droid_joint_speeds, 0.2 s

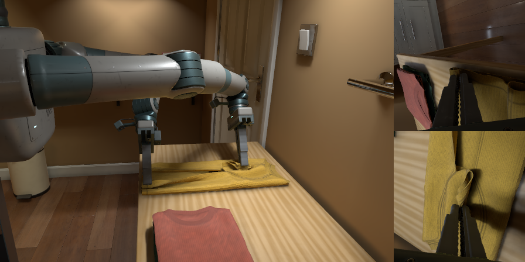R joints 92 -17 -115 41 -87 102 -126, 693 26 816, 0 -53 -85, 0 85 -53, 4. L joints 83 39 -110 137 50 -30 114, 390 -39 803, 0 -77 -64, 0 64 -77, 4. Torso joints 594. Base. Camera 394 -762 1215, 17 93 -34, 99 -17 3

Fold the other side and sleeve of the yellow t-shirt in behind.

[-0.01, -0.05, 0.00, -0.09, 0.00, 0.01, -0.03, 0.95, 0.00, 0.00, 0.00, 0.00, 0.00, 0.00, 0.00, 0.96, 0.000, 0.000, 0.000, 0.00]
